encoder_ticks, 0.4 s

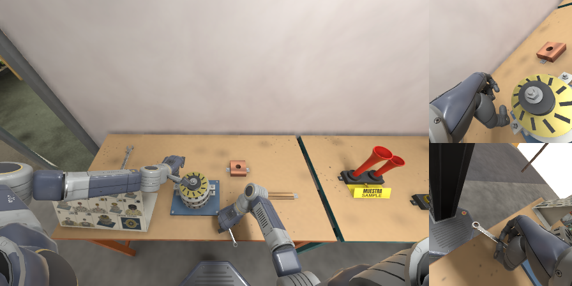R joints -19 5 10 67 35 -86 -114, 309 -56 22, -1 1 -100, -46 89 2, 1, tips 18 35 107, 19 56 108, 7 45 63, -10 43 56, -22 42 51. L joints 48 71 -128 95 5 -38 88, 502 154 166, 13 -3 -99, -96 25 -14, 20, tips 17 -22 107, 17 -71 108, 6 -43 74, -10 -40 66, -22 -39 59. Torso joints 831. Base. Head 0 50. Camera 111 1 837, 64 0 -77, 0 -100 0
1827,2110,2160,2808,2447,1065,745,1,18,35,107,19,56,108,7,45,63,-10,43,56,-22,42,51,2599,2853,594,3129,2110,1617,3052,20,17,-22,107,17,-71,108,6,-43,74,-10,-40,66,-22,-39,59,831,0,0,2048,2049,2616

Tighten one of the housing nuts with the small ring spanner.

1864,2079,2197,2842,2471,1119,817,0,18,40,104,20,50,105,7,45,63,-10,43,56,-22,42,51,2599,2853,594,3128,2110,1617,3052,20,17,-22,107,17,-71,108,6,-44,73,-10,-40,66,-21,-39,59,831,0,0,2048,2049,2616
